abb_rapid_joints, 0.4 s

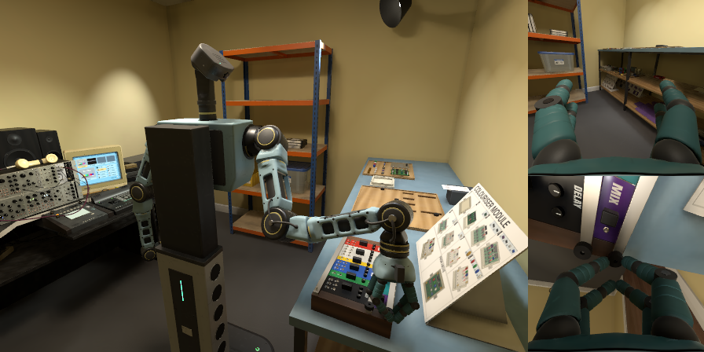R joints -34 15 106 93 17 -108 -24, -168 -637 930, -25 -7 -97, 27 -96 0, 14, tips 18 -16 130, 19 15 130, -19 6 127, -19 -7 127. L joints -9 35 -80 38 48 96 88, 204 260 733, 83 -54 10, -55 -84 4, 112, tips 19 66 131, 19 -66 131, -19 -66 131, -19 66 131. Torso joints 766. Base. Camera -730 -601 1401, 86 42 -28, 44 -90 -2
T_ROB_R: MoveAbsJ [-33.9,15.1,105.5,92.7,16.7,-107.7,-24.2], vmax, fine, tool0;
T_ROB_R: g_MoveTo 14.4;
T_ROB_R: Set_thumb [18.1,-15.9,130.2];
T_ROB_R: Set_index [18.6,14.8,130.2];
T_ROB_R: Set_middle [-18.6,6.1,127.4];
T_ROB_R: Set_ring [-18.6,-7.0,127.3];
T_ROB_L: MoveAbsJ [-8.8,34.6,-79.6,38.0,47.9,95.9,88.4], vmax, fine, tool0;
T_ROB_L: g_MoveTo 111.7;
T_ROB_L: Set_thumb [18.6,66.1,131.1];
T_ROB_L: Set_index [18.6,-66.0,131.1];
T_ROB_L: Set_middle [-18.6,-66.0,131.1];
T_ROB_L: Set_ring [-18.6,66.1,131.0];
Set_torso [766.1];
Set_base [0.0,0.0,0.0];

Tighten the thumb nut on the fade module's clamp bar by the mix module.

T_ROB_R: MoveAbsJ [-37.9,22.5,104.4,80.8,20.0,-117.3,30.4], vmax, fine, tool0;
T_ROB_R: g_MoveTo 0.6;
T_ROB_R: Set_thumb [18.4,-7.0,127.2];
T_ROB_R: Set_index [18.6,2.2,125.3];
T_ROB_R: Set_middle [-18.6,3.2,126.0];
T_ROB_R: Set_ring [-18.6,-4.2,126.2];
T_ROB_L: MoveAbsJ [-8.8,34.5,-79.6,38.0,47.9,95.9,88.4], vmax, fine, tool0;
Set_base [0.2,-0.1,0.0];
